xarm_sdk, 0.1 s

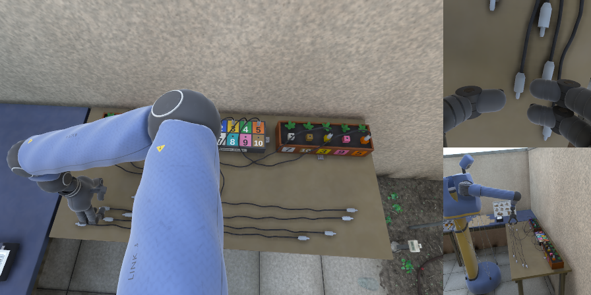R 576 175 51, -8 -1 -100, -100 -6 8, 23, tips 0 -23 158, 15 22 160, -15 22 160. Base. Camera 423 -278 927, 40 2 -91, 2 -100 -1
arm.set_servo_cartesian([576.1, 174.9, 51.4, 175.6, -0.5, -86.7])
arm.set_gripper_position(127)
arm.move_thumb(0.0, -23.2, 158.3)
arm.move_index(15.2, 21.9, 159.6)
arm.move_middle(-15.2, 22.1, 159.9)
base.move(0.0, 0.0, 0.0)

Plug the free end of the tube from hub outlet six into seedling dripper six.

arm.set_servo_cartesian([569.5, 160.6, 24.8, 171.0, -0.4, -86.2])
arm.set_gripper_position(128)
arm.move_index(15.2, 21.9, 159.5)
arm.move_middle(-15.2, 21.9, 159.8)
